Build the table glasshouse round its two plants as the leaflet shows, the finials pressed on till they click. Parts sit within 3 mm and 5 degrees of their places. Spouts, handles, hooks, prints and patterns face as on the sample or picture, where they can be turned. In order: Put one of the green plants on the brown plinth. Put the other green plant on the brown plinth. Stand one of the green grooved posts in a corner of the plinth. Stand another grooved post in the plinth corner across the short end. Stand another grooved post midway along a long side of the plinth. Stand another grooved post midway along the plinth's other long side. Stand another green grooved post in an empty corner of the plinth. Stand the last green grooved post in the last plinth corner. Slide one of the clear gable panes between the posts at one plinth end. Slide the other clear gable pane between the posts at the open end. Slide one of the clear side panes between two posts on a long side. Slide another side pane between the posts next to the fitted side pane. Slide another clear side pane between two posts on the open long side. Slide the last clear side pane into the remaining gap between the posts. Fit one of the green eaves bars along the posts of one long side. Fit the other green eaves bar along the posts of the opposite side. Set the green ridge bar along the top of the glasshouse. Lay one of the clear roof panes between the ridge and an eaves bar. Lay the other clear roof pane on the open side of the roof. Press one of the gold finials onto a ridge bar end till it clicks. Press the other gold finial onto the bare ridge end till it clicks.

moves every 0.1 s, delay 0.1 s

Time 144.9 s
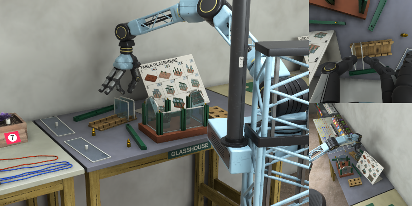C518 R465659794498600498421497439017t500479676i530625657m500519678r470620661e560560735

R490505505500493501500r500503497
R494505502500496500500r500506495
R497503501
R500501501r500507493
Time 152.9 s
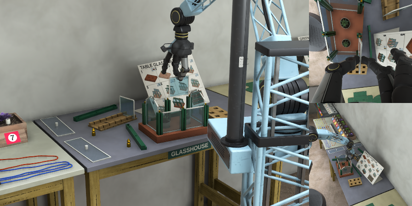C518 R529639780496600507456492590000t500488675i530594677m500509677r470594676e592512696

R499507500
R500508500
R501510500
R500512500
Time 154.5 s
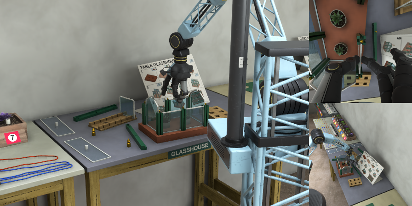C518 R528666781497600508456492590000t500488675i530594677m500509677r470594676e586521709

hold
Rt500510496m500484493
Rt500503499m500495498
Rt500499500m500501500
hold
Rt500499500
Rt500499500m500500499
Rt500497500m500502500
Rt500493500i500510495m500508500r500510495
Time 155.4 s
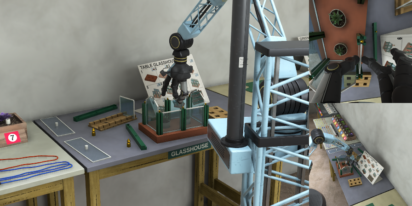C518 R528666781497600508456492590002t500485675i530594677m500511678r470594676e586521709

Rt500492500i500517491m500508500r500517491
Rt500495500i500517491r500517490
Rt500499500i500516489m500502500r500516489
R500495500i500514489r500514489
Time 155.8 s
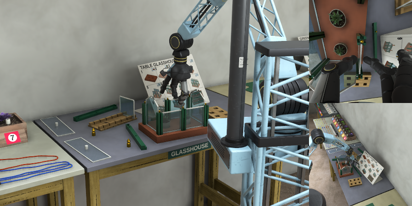C518 R528666781497600508456492590017t500479675i530611668m500519678r470611668e586521709

R500488500i500511491r500511492
R500476500i500507494r500507495
R498469500500499500500i500504497
R490470498499492500500
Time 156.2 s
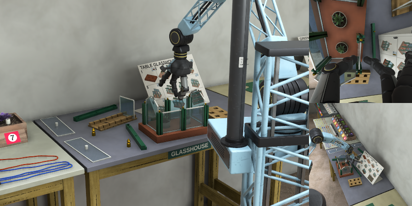C518 R528659781497600508456492590016t500479675i530623658m500519678r470624657e587519706

R480478497499485499500
R476489497499482498500
R474495497500482498500r500500499
R475499497500482499500
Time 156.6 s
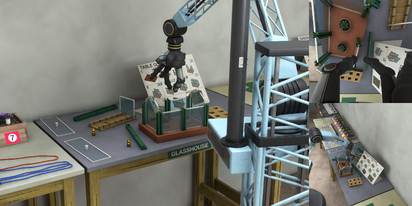C518 R520651779498600506438494578016t500479675i530625657m500519678r470624657e588518704

R474501497500482499500r500502498
R475503496499482499500r500503497
R475503497499482499500r500503497
R476503499500482500500r500505496
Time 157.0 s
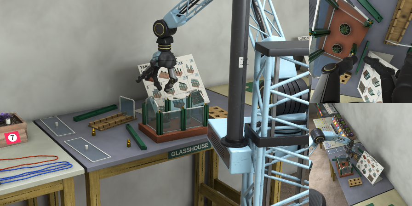C518 R509652778498600505419495559016t500479675i530625657m500519678r470621660e584521708

R476503500500481500500r500503497
R477503501500481499500
R477503503499482499500r500504496
R478503505500482500500
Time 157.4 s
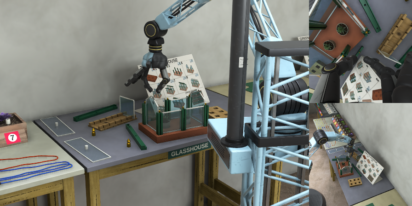C518 R499653778498600504406497534016t500479675i530625657m500519678r470620661e581526714

R479503506500482500500r500505496
R480503508500482500500r500505496
R480503510500482500500
R481504512500482500500r500501499e494520519
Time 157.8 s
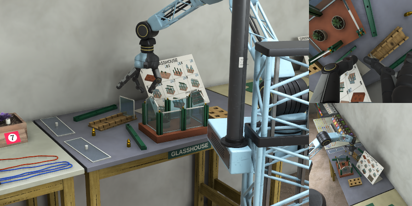C518 R490654781498600502400497507016t500479675i530625657m500519678r470624658e577532720

R481503513500482500500r500501499
R482503515500482500500
R482503516500482500500
R483503517500482500500
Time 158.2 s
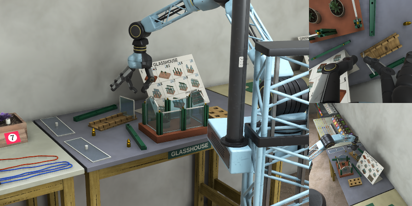C518 R481656786498600501402498480016t500479675i530625657m500519678r470623658e574541727

R483504518500482500500
R483504519500481500500
R483504519500482500500
R484505518500483500500
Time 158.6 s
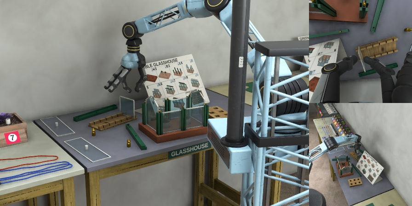C518 R474657794498600499412498453016t500479675i530625657m500519678r470623658e568552734

R485505517500484500500
R487506514500486500500
R490507511500489501500
R494506507501493501500
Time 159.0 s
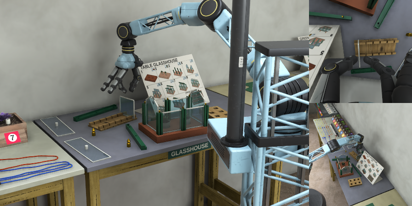C518 R468660801498600498424497435016t500479675i530625657m500519678r470623658e562563738

R497505505501496500500
R498503502
hold
hold
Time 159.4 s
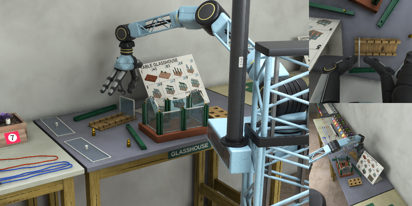C518 R466662803498600498428497431016t500479675i530625657m500519678r470623658e560567739

hold
hold
R500505500500499500500
R499511501500498500500
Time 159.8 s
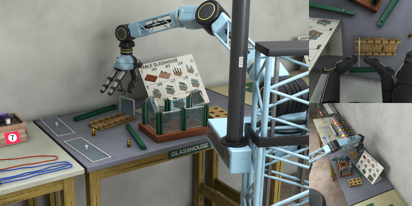C518 R466662803498600498428497431016t500479675i530625657m500519678r470623658e560567739

R499517501
R500519501501499500500
R501516500
R500512500
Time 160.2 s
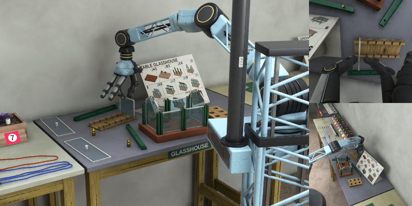C518 R466669803498600499429498429016t500479675i530625657m500519678r470623658e559570740

R500506500
hold
hold
hold
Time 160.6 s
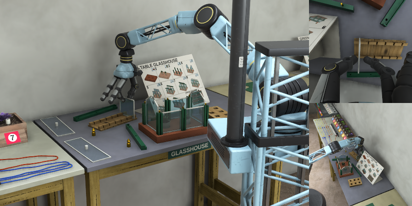C518 R466671803498600499429498429016t500479675i530625657m500519678r470623658e559571740

hold
Rt500502501m500498501
Rt500504501m500496501
Rm500496500
Rt500505500m500494500
Rt500506500m500494500
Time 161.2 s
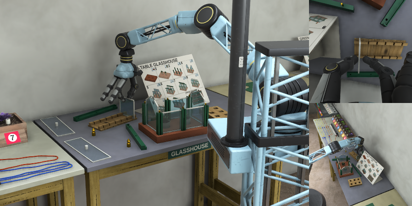C518 R466671803498600499429498429010t500482676i530625657m500516678r470623658e559571740

Rt500506500m500495500
Rt500506500m500494500
Rt500503499m500495498r500501499
Rt500507496i500497503m500486493r500498501
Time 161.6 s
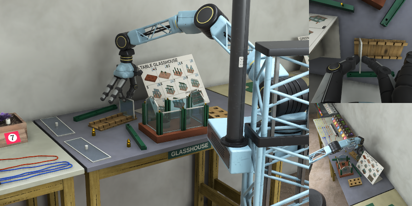C518 R466671803498600499429498429001t500487677i530625657m500511679r470623658e559571740

Rt500512494i500493506m500479489r500494505
R500497500t500514493i500492507m500478489r500492506
R500491500i500492506r500493505
R502482499500502500500i500492506r500495503
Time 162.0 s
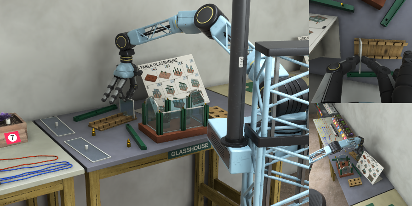C518 R466671803498600499429498429000t500488676i530619662m500509678r470615666e559571740

R504473496500505500500i500492506r500499501e506487497
R507470493500510500500i500492505
R510472490500515500500i500493505r500503498
R513477487500518500500
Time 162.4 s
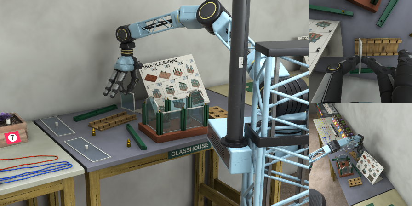C518 R467661802498600499424498435000t500488675i530610669m500509678r470607671e561565739

R513481487500519500500i500496502
R514484488500520500500i500501499r500501499
R513485487500520500500
R513485486500519500500i500498501
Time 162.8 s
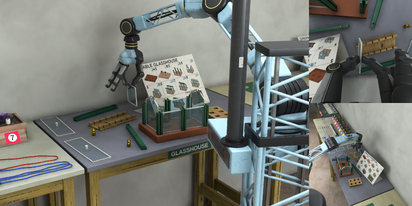C518 R473653796498600501409498459000t500488675i530604672m500509678r470606672e567553733

R513487486499519500500
R513488487499519501500
R513488488500519501500i500497502
R514488488500519500500
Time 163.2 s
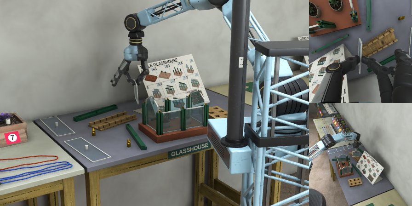C518 R478647791497600501401498487000t500488675i530603673m500509678r470603673e571543727

R513488487500519500500
R513489487500520500500i500500499
R514488487500520501500
R513489487500519501500i500500499
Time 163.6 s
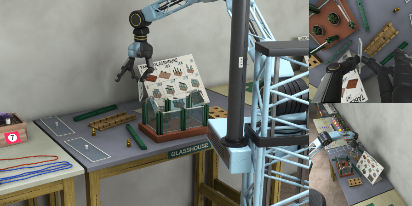C518 R484642785498600503401497516000t500488675i530601674m500509678r470603673e574534720

R514489487500519501500i500496502
R513489486500519501500i500494503
R513490487500519501500
R513491488499519501500
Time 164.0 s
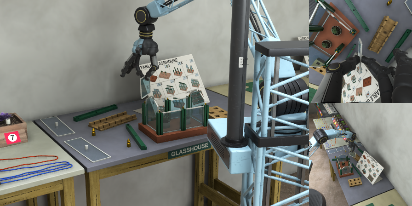C518 R490638780497600505410495544000t500488675i530598675m500509678r470603673e577525711

R513492488499519501500
R513492487500519501500
R513493486500519501500
R513496487500519501500
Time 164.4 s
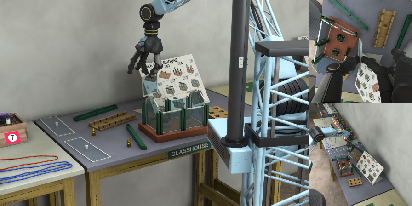C518 R496634775496600505426494567000t500488675i530595676m500509678r470603673e580519703

R513499488500519501500
R511503489500517501500e505492489
R509507490499514500500
R507510494499509500500
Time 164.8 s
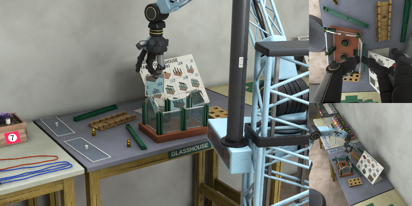C518 R501634769496600507448492585000t500488675i530595676m500509678r470603673e582514697

R503511496500505500500
R502508499
R501505500
hold
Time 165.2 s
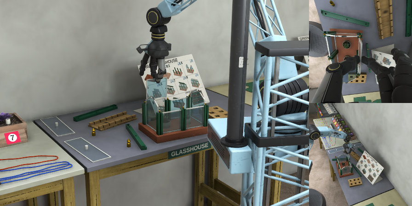C518 R503638767497600507456493590000t500488675i530595676m500509678r470603673e582514696

hold
hold
hold
R499502500501500500500
R498504501501501499500
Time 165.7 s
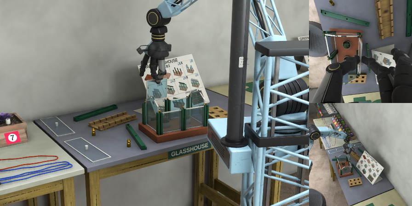C518 R503638768497600507456492590000t500488675i530595676m500509678r470603673e581514696

R499506501
R499507500
R500508499
R500508499
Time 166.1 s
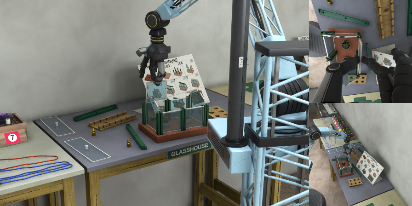C518 R502641768498600508457492590000t500488675i530595676m500509678r470603673e580515697

R500511500
R500513500
R500518500
R501522501501500500500
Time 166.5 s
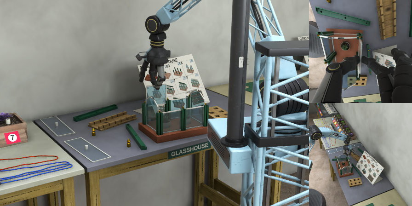C518 R502646768498600508457492590000t500488675i530595676m500509678r470603673e579516699

R501524501
R500524499
R500522499
R500520500
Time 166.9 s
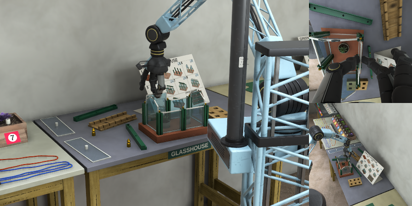C518 R502657768498600508457492590000t500488675i530595676m500509678r470603673e576519702

R500519500
R500517500
R500513500
R501509500
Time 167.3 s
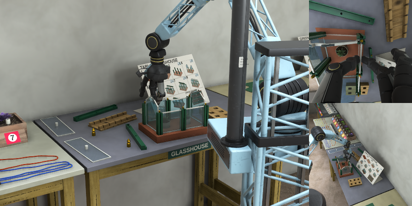C518 R502664768498600508457492590000t500488675i530595676m500509678r470603673e573522705

hold
hold
R500501500
hold
hold
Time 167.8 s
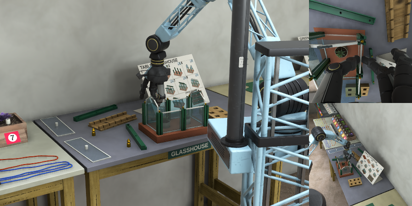C518 R502666768498600508457491590000t500489675i530595676m500510678r470603673e573523706

Rt500510496m500483493r500504498
Rt500503499m500494498r500501499
Rt500499500m500501500r500499500
Rr500499501
Rt500499500r500496502
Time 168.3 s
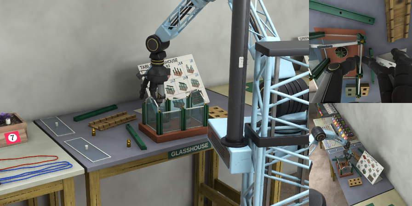C518 R502666768498600509457491590001t500487676i530595676m500511678r470603673e573523706

Rt500499500m500500499
Rt500497500i500504498m500503500r500501499
Rt500492500i500512494m500507500r500509495
Rt500492500i500517490m500507500r500516490
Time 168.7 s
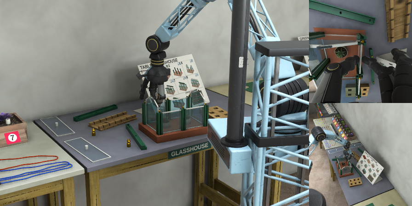C518 R502666768498600508457492590005t500485676i530597675m500513678r470601674e573523706

Rt500495500i500516490r500514490
Ri500515489m500502500r500508494
Ri500513490r500505496
R500499500r500506495
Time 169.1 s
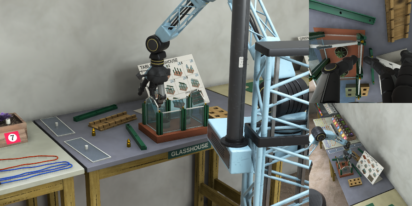C518 R502666768498600508457492590016t500479676i530617663m500519678r470614666e573523706

R500496500i500505496r500505496
R500492500r500505496
R500487500r500505496
R500485500i500501499r500505496
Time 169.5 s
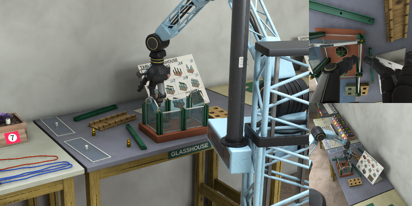C518 R502664768498600509457491590016t500479676i530624657m500519678r470619662e573522706

R500487500r500505495
R501491499
Rr500504496
Rr500503497
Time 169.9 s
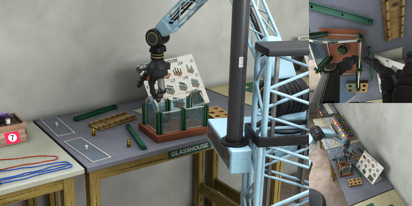C518 R502659768498600509457491590016t500479676i530625657m500519678r470620661e575520703

Rr500503497
hold
Rt500492500i500494505m500495500r500503497
Rt500487502i500492507m500491497r500497503
Rt500487502i500492507m500491497r500496503
